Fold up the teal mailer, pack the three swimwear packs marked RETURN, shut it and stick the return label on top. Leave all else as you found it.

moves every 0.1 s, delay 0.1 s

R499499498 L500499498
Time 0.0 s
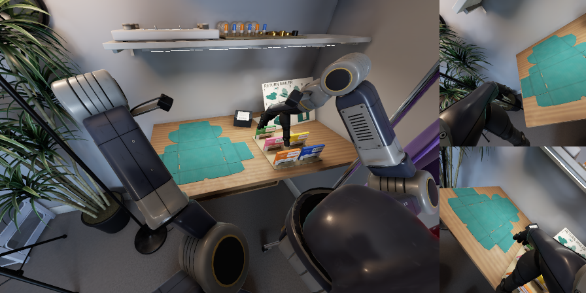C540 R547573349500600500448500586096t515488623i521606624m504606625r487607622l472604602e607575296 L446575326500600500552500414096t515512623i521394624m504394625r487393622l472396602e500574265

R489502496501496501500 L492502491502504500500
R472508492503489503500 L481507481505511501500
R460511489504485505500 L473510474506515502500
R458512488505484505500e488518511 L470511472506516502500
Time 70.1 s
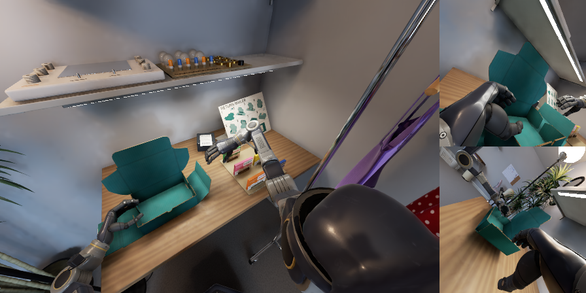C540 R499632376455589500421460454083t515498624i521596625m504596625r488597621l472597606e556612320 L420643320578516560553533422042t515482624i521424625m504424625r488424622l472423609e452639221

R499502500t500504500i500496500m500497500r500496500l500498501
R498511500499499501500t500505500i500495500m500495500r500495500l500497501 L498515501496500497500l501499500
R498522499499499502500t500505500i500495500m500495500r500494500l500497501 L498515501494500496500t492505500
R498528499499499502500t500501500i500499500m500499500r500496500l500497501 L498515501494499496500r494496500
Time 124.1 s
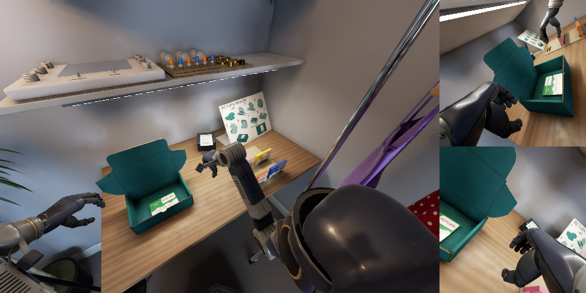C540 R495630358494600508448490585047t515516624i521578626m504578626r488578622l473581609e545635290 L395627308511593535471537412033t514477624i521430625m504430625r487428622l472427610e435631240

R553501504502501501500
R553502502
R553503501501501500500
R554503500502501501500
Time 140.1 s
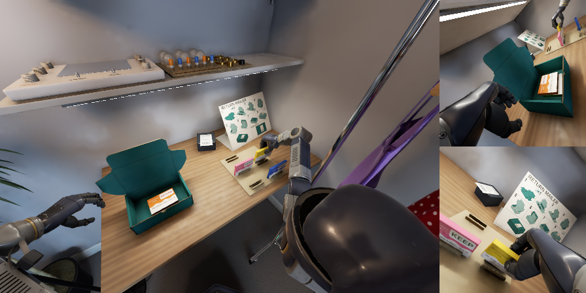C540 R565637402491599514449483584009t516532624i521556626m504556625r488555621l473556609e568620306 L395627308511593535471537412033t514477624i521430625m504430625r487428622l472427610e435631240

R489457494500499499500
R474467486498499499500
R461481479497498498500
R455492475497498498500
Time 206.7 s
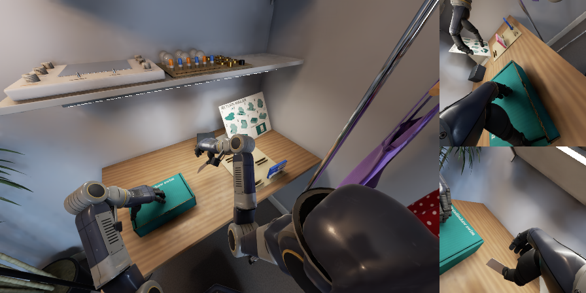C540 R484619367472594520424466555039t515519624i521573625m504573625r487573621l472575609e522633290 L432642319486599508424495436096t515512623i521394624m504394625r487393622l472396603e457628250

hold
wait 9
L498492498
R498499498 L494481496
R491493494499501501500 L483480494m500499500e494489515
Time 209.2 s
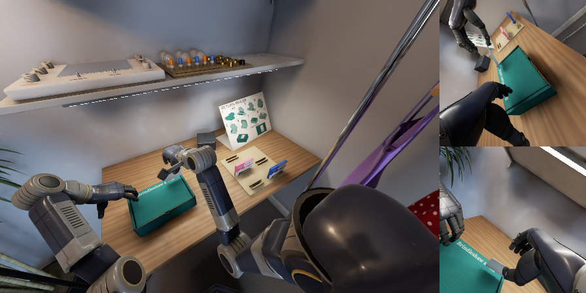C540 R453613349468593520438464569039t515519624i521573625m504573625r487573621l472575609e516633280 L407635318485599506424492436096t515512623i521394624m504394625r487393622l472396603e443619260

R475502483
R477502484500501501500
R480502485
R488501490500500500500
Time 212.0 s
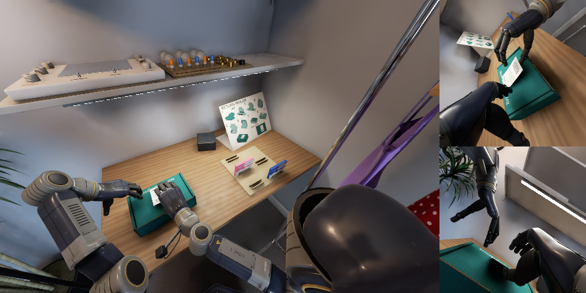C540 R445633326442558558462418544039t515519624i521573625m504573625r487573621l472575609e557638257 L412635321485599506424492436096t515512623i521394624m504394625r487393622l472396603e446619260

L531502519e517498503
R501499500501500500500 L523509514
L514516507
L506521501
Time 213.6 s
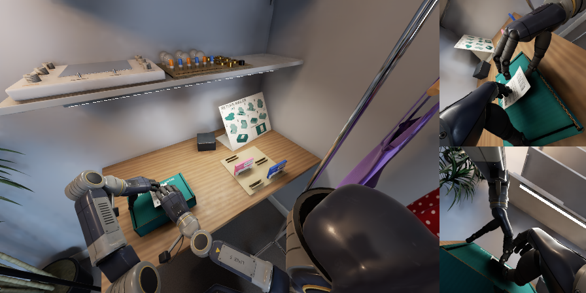C540 R446635325440553560464416540039t515519625i521573625m504573625r487573621l472575609e559638257 L425642330487599510424497436096t515512623i521394624m504395625r487393622l472396603e452622258

R504501496
R504501496 Lm501495501
R503501496
R503501496 Li501501500
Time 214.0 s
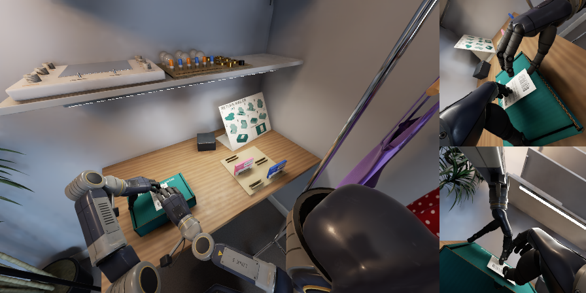C540 R447635323440554560464416540037t515521624i521573625m504573625r487573621l472575609e561637257 L425642330487599510424497436096t515512623i521395624m504395625r487393622l472396603e452622259

hold
Lm500494501
Li500501500
hold
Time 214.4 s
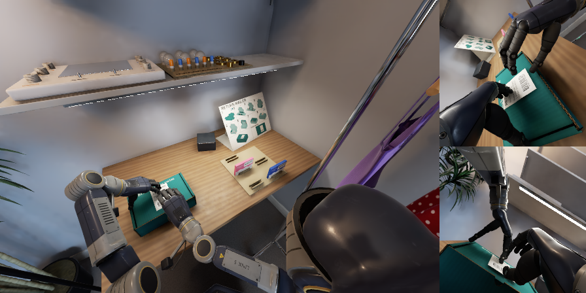C540 R448635322440554560464416540037t515521624i521573625m504573625r487573621l472575609e562637256 L425642330487599510424497435096t515512623i522395624m504395625r487393622l472396603e452622259

Li499499500
Lm501494500
R499501502
Lm501493499
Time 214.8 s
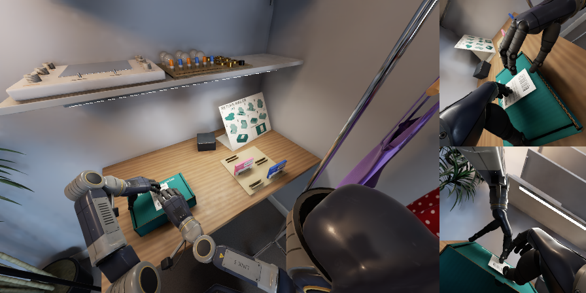C540 R448635322440554560464416540037t515521624i521573625m504573625r487573621l472575609e562637256 L425642330487599510424497435096t515512623i521395624m504394626r487393622l472396603e452622259

hold
hold
hold
R510493492499500500500t500494500i500506500m500506500r500506500l500505500e513496501 L502498498499500505500
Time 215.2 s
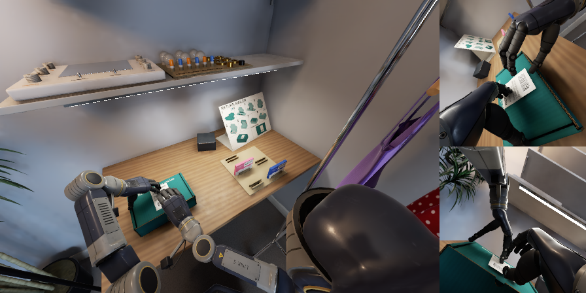C540 R448635323440554560464416540037t515521624i521573625m504573625r487573621l472575609e562637256 L425642330487599510424497435096t515512623i521394624m504394625r487393622l472396603e452622259

R520487486499500499500t500486500i500514500m500514500r500513500l500514500e522492497 L501489498501500507500
R523487495497500497500t500478500i500522500m500521500r500519500l500516499e517493489 L499489503502500505500m500499500
R521488507495500495500t500478500i500520501m500522500r500521501l500516496e507495487 L497496507m499504500
R519489513495500493500r500516500e502497491 L494502510m499505500
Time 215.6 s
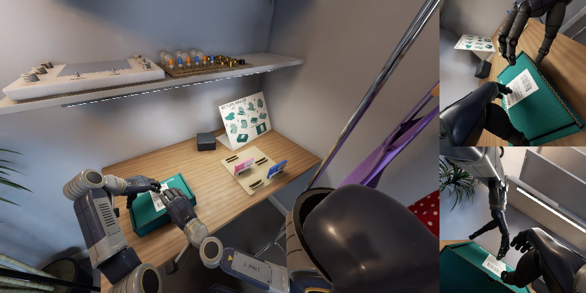C540 R454631319442556558462418542064t515508625i521587626m504586626r487586622l472588609e568634253 L425639330482598512424494435096t515512623i521395624m505388625r487393622l472396603e453622257

R518490516495500493500t500493499i500506499e502498498 L494505509
R518491517494500493500 L497508504m500502500
R518491517494500493500 L500509500
R519490518494499493500i500501500 L500507499
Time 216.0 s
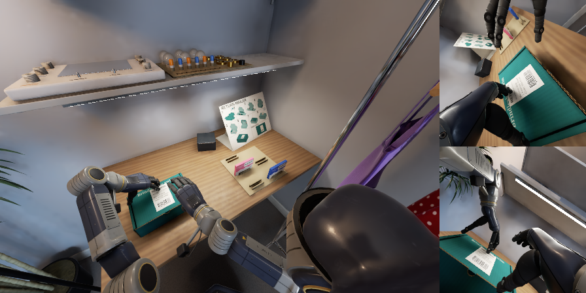C540 R462628325447565554456424548092t515493624i521600626m504601625r487601622l472597605e570634253 L423641334481597512424493435096t515512623i521395624m504393625r487393622l472396603e452621259

R520490522494498493500 L500501498i501499500
R521491525493498492500 L500492499498500501500
R521491526493498492500e469512506 L502488496m501501501
R520490524494496493500e447515498 L507491488
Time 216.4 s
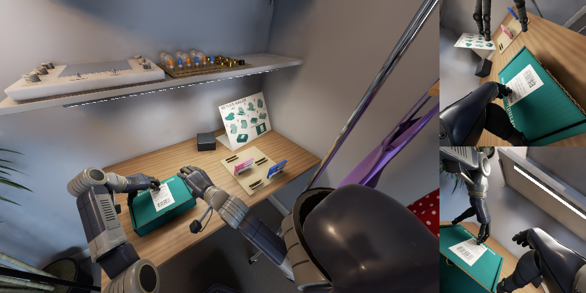C540 R470624334454576546447434554094t515493624i521601626m504601625r487601622l472598605e568635259 L422642334482597513424494435096t515512623i521394624m504393625r487393622l472396603e452620260

R519491523495495493500 L512497481
R518492522495494493500e407505506 L512501480
R517494524495494493500e407494523 L511504483
R519492528495494493500e421484541 L509505487
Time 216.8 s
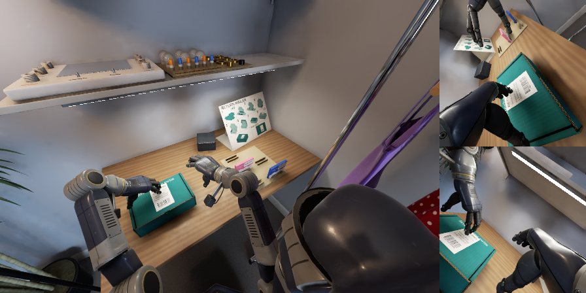C540 R480621346460585534436448556094t515493624i521601626m504601625r487601622l472598605e537640259 L427639328481597512424493435096t515512623i522395624m504394626r487393622l472396603e454624255

R520492530494493493500 L506509491
R524490533494492492500 L503512496
R519492524495494493500e482479551 L501503498
R509496510 L501491498i499499500
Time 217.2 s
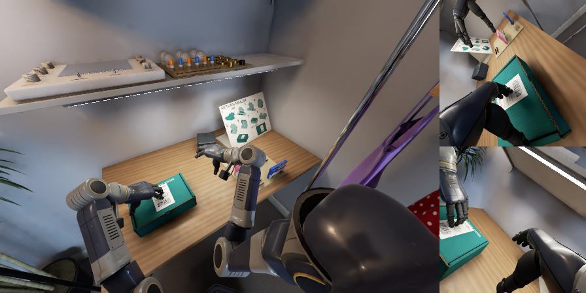C540 R490618359467591523425459552094t515493624i521601626m504601625r487601622l472598605e510631281 L430642324481597513424494435096t515512623i522395624m504395625r487393622l472396603e456627251

L507488490m500499500
L515494477e509508486
L514507477e509511480
L507515489e504509485
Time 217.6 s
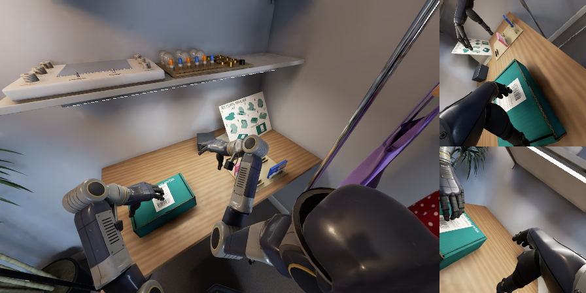C540 R492617361469593520423463552094t515493624i521601626m504601625r487601622l472598605e510628286 L432639320481597512424493435096t515512623i521394624m504394626r487393622l472396603e458628248

L501514498
hold
Li501500500
hold
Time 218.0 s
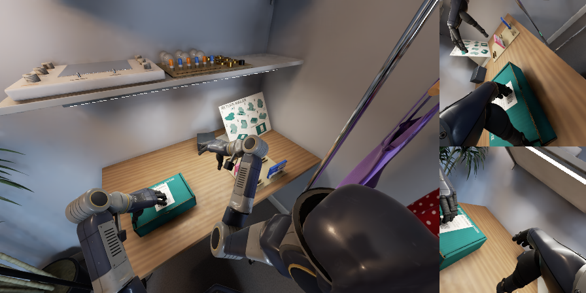C540 R492617362469593521423463552094t515493624i521601626m504601625r487601622l472598605e509629287 L434643317481597513424494435096t515512623i520394624m504394625r487393622l472396603e459631244

hold
hold
hold
R500499498 Lm500499501
hold
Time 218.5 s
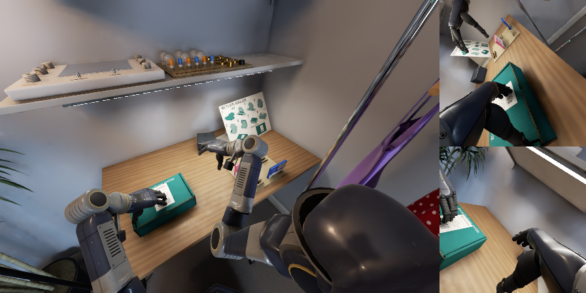C540 R492617362469593521423463552094t515493624i521601626m504601625r487601622l472598605e509629287 L434643317482597514424495435096t515512623i521394624m504394625r487393622l472396603e459631244

Li500501500
hold
hold
L500507499501500504500i500501500
L500509499504501506500i500502501m500498501
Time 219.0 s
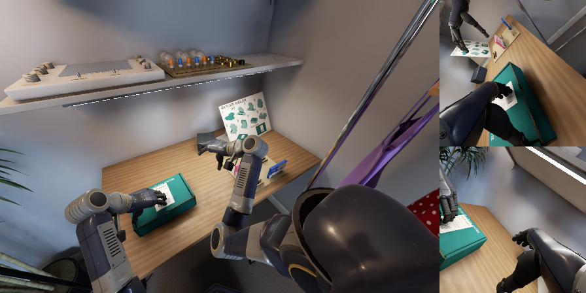C540 R492616362469593521423463552094t515493624i521601626m504601625r487601622l472598605e509629287 L434643317482597514424495435096t515512623i521394624m504394625r487393622l472396603e459631244

Li500504501
L499507500i501506502
L499500500496499501500
L499492500494499500500i501508503
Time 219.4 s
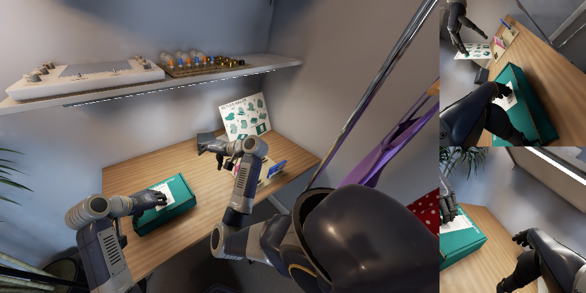C540 R492616362469593521423463552094t515493624i521601626m504601625r487601622l472598605e509629288 L434643318479596520423497436096t515512623i520394624m504395626r487393622l472396603e459633241

L499484501494499500500i500508502
L498478498496499498500i500501500m500501500
L489477487499495494500i500494498
L479478476502491490500i500492498m500501499
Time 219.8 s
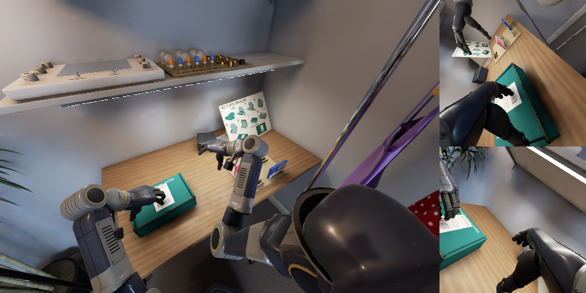C540 R492616361469593521423463552094t515493624i521601626m504601625r487601622l472598605e510629286 L434637316481597513424494435096t515512623i521402626m504393626r487393622l472396603e458629247

L475481473503489489500e495497505
L476484474503490490500e488500501
L476488473503490490500e472509486
L472493467504488490500e466514473
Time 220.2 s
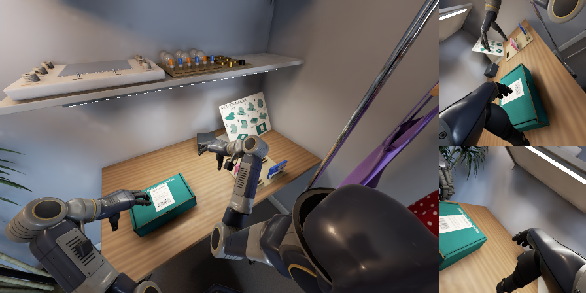C540 R492616361469593521423463552094t515493624i521601626m504601625r487601622l472598605e510629287 L425629307494599515434508425096t515512623i521394624m504394625r487393622l472396603e455628249

L470496463505487490500e473513470
L469498462505487491500e480510472
L469499463505487491500e484508475
L469499464505487491500e487506477
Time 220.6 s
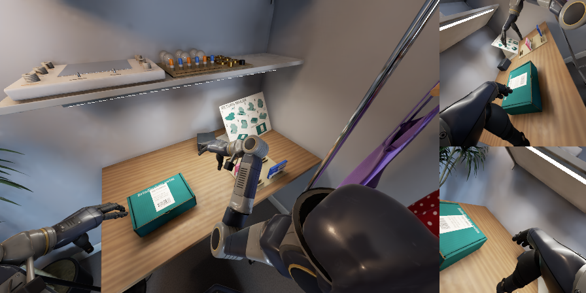C540 R492617361469593521423463552094t515493624i521601626m504601625r487601622l472598605e510629287 L413627292505597522451522415096t515512623i521394624m504394625r487393622l472396603e443634236

L477499472504490494500e491504483
L490500486502495497500
hold
hold
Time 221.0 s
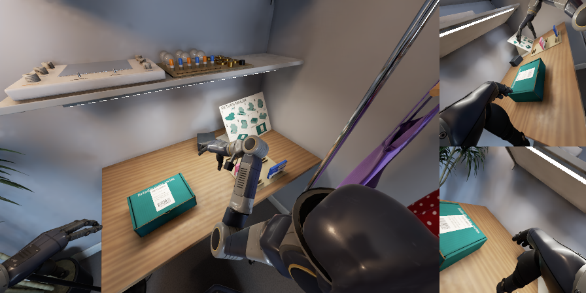C540 R492617361469593521423463552094t515493624i521601626m504601625r487601622l472598605e510629287 L403626281511595529466531411096t515512623i521394624m504394625r487393622l472396603e440636229

hold
hold
hold
hold
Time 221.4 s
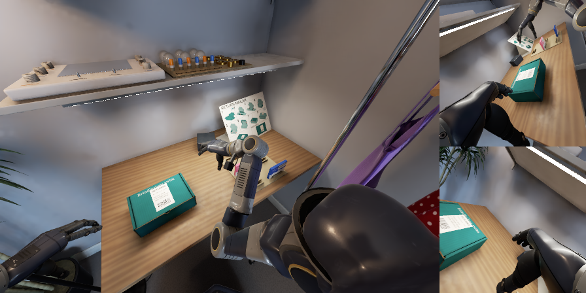C540 R492617361469593521423463552094t515493624i521601626m504601625r487601622l472598605e510629287 L403626281511595529467531411096t515512623i521394624m504394625r487393622l472396603e439636229

hold
hold
hold
hold
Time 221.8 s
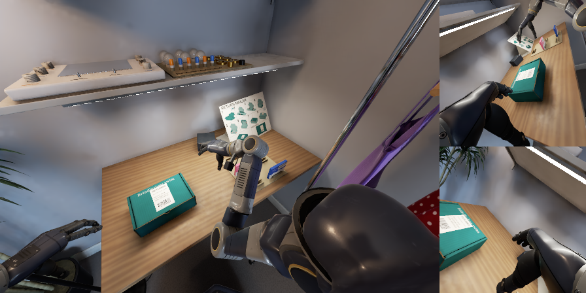C540 R492617361469593521423463552094t515493624i521601626m504601625r487601622l472598605e510629287 L403626281511595529467531411096t515512623i521394624m504394625r487393622l472396603e439636229

hold
hold
hold
hold
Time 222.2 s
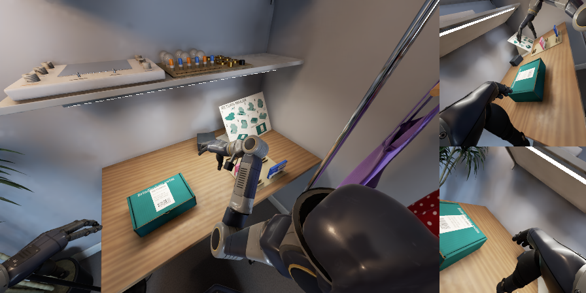C540 R492617361469593521423463552094t515493624i521601626m504601625r487601622l472598605e510629287 L403626281511595529467531411096t515512623i521394624m504394625r487393622l472396603e439636229

done
